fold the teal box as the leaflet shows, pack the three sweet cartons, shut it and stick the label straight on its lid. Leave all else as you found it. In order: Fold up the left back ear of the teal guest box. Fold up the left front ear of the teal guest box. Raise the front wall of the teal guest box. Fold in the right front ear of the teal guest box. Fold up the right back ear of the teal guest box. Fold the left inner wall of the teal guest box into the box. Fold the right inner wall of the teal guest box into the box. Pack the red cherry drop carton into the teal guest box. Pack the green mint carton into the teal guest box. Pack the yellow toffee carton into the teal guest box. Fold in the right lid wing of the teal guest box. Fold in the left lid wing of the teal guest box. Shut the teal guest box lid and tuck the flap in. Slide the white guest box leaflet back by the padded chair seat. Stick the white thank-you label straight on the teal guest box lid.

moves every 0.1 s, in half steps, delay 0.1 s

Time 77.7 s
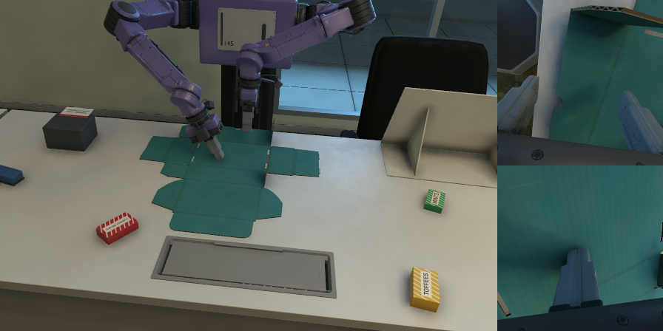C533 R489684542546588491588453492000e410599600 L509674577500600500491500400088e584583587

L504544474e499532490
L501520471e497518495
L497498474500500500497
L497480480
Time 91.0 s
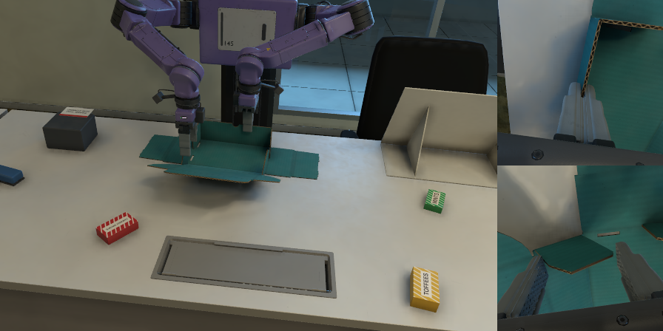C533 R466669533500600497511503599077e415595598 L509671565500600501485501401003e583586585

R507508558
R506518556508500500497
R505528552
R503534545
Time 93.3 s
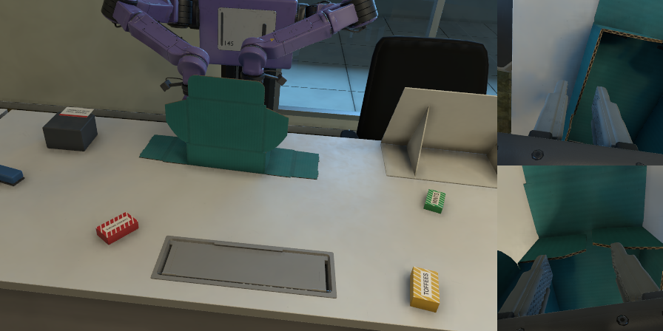C533 R469668549499600497511503599067e408590603 L511663564500600499495499400030e587581588

L595502437502466500500e559506522
L597508434502464500500e557510523
L597508434502464500500e553512522
L595508435500464500500e547512521
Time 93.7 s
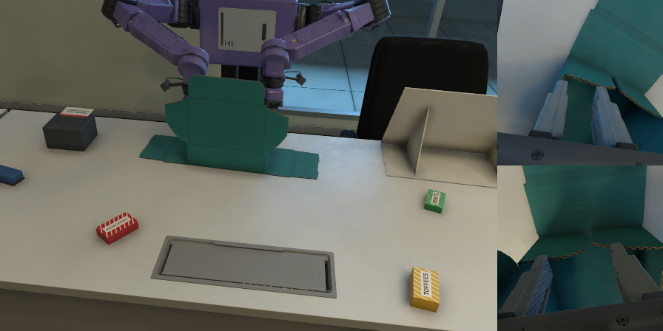C533 R469668549499600497511503599067e408590603 L527662555500600499516500401030e597582592

L592508440500464498497e540510521
L582512448500464498500
L572518459501462498495
L558522469502460500500
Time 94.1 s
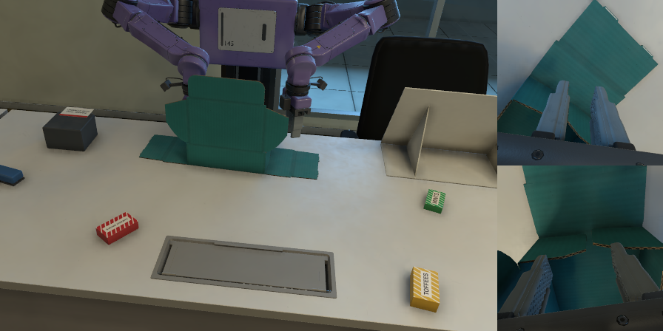C533 R469668549499600497511503599067e408590603 L544663545500600499538499407027e605584596

L551524475502458500495
L546526480500458500500
L545526480500458498494e517510508
L545528482500458498500
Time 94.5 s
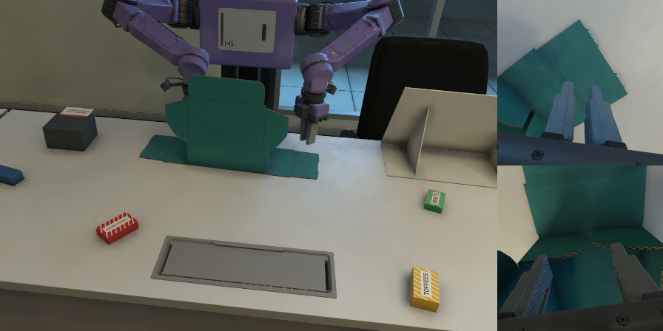C533 R469668549499600497511503599067e408590603 L554666541500600500560500420016e608585597

L543528483502458500497
L543528483502458500500
L543526483500458500495
L541528483500458500500
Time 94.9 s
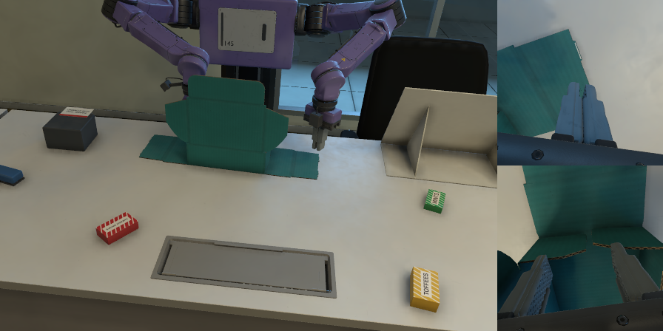C533 R469668549499600497511503599067e408590603 L562671539500600500578500438005e611586599

L537530484500458500500
L526534487502458500500
L512536491502458500500e499510494
L499540494502460500500
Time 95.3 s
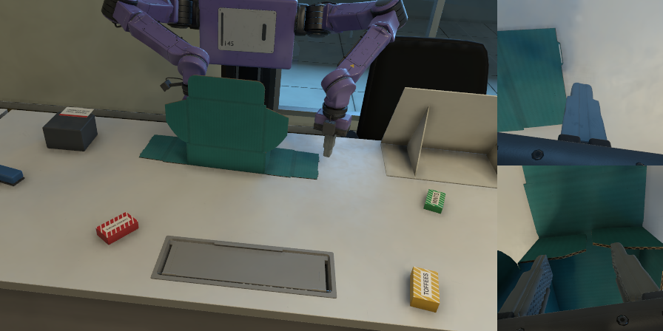C533 R469668549499600497511503599067e408590603 L569676537500600500593500463000e612587599

L490542494500464500500
L488544495500474498500
L487542497500484500500
L487530497
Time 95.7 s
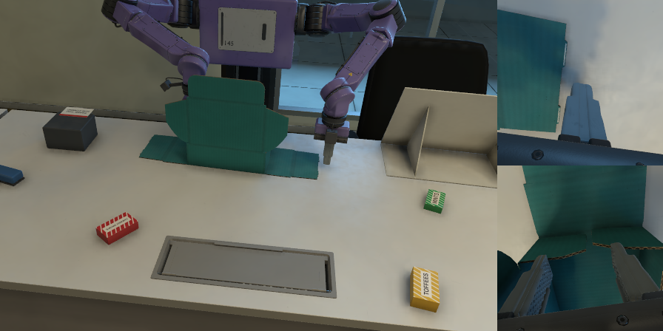C533 R469668549499600497511503599067e408590603 L568682537500600500598500482000e610589597

L485518498
L483508496
L481502497
L484488496
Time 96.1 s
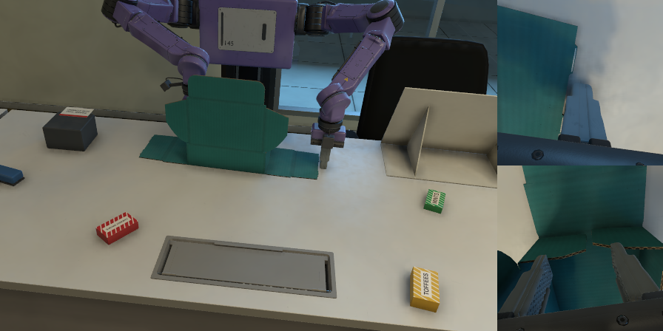C533 R469668549499600497511503599067e408590603 L566685537500600500599500485000e608589596

L487472497
L483454496e502480510
R498532499 L473446499e500478508
L459442500e493474506
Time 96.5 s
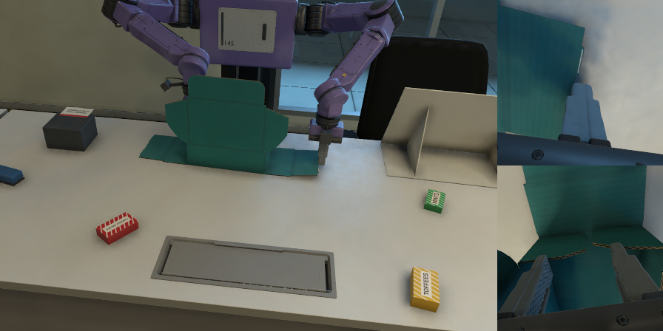C533 R469668549499600497511503599067e408590603 L564681538501600500599499485000e608587596

L445444502e482470501
L433454503e472470495
L433470503e473480490
L477496498501500504500e500502498
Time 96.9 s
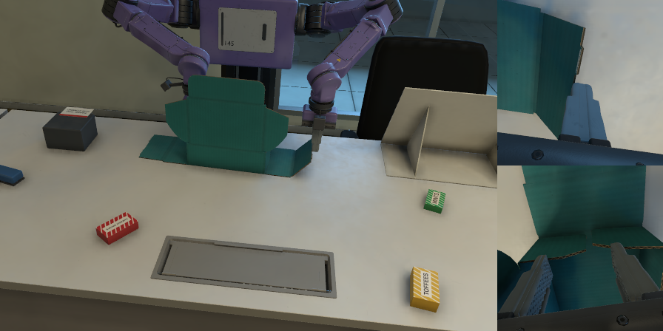C533 R469668549499600497511503599067e408590603 L556669539501600500599499485000e604581596

L534524487502500508500
L574550481503500512500
L578564482502500514500
L556574486502500514500
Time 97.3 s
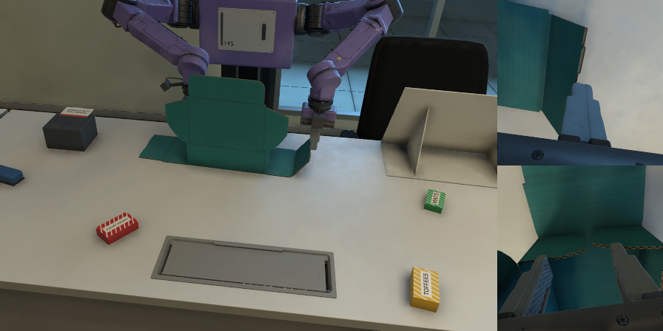C533 R469668549499600497511503599067e408590603 L559671538497600500599503485000e608584598

R495532497 L532572490502500514500
L513554493502500510500
L505528495
hold
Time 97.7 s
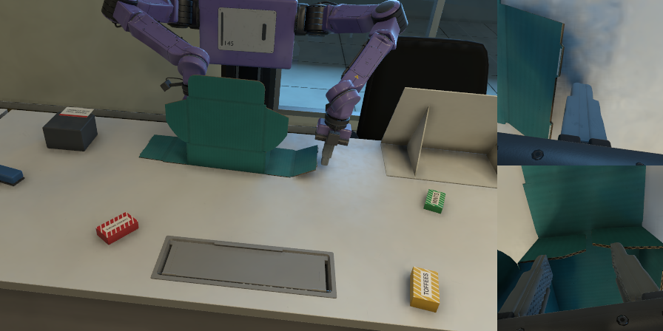C533 R469668549499600497511503599067e408590603 L567683537489599502598511485000e613591599

hold
L497504495
L495502495
L481496497500500502500
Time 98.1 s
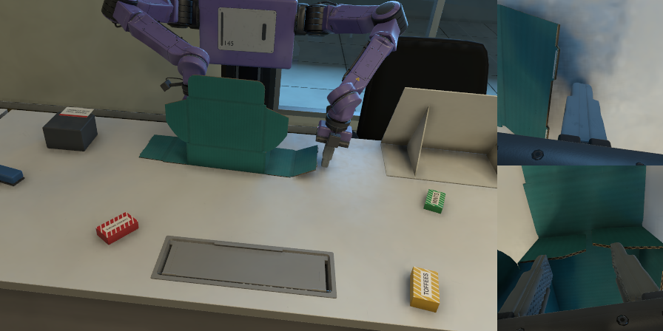C533 R469668549499600497511503599067e408590603 L567683537488599502598512485000e613591599

L467486498501502506500
L456470499502502510500e500496502
L454458499503500514500
L451446502504500517500
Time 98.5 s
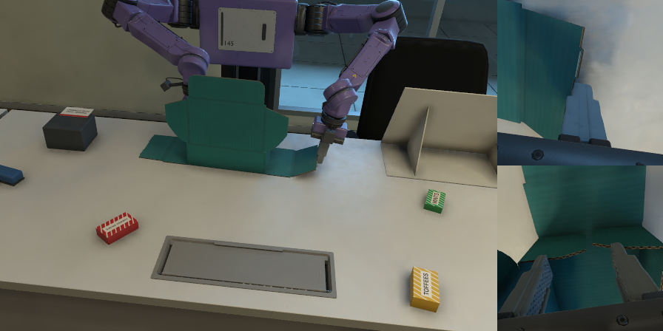C533 R469668549499600497511503599067e408590603 L561678538484599502597517484000e613590599

L443440502505500519500
L433438505504500517500
L427442504504500517500
L421446506502500518500e491490496
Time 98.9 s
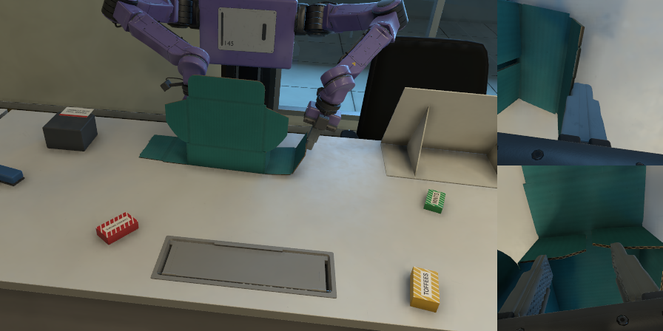C533 R469668549499600497511503599067e408590603 L550667540473596504595527485000e612587600

L421452506502500518512
L421464506502500516500
L419482506503500514540
L421508506503500512534
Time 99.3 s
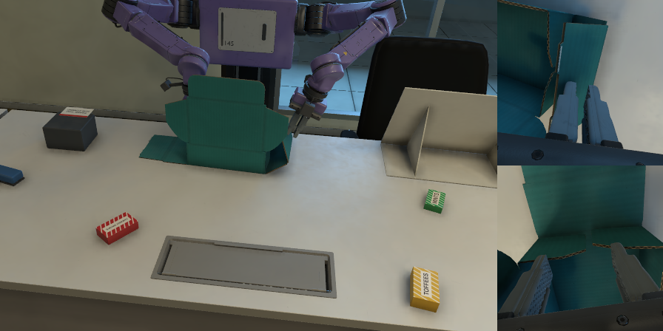C533 R469668549499600497511503599067e408590603 L538660541465593505592536485026e611586599

L423530505502500508540
L427544504501500506536e465516470
L431546505e464516470
L453534502e474514480
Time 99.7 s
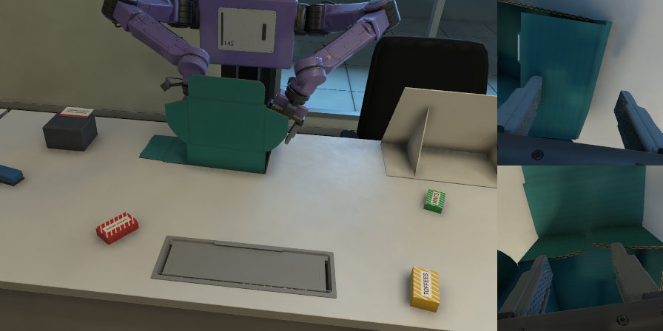C533 R469668549499600497511503599067e408590603 L525663543460591506590540486082e605586595

L477522498
L493510496
hold
hold
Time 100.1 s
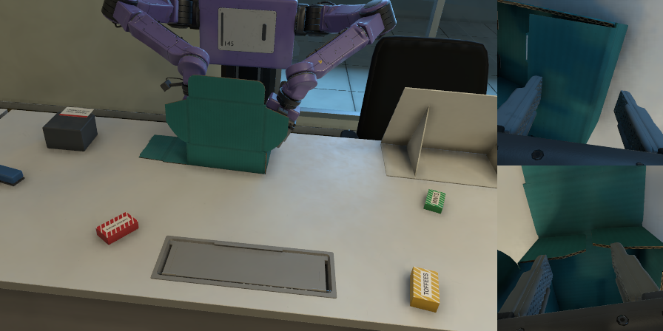C533 R469668549499600497511503599067e408590603 L521666544459591506590541486082e602588592

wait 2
L499508488488500495500
L500510484477498489489
L499514480469498483500
L498516482467496477476
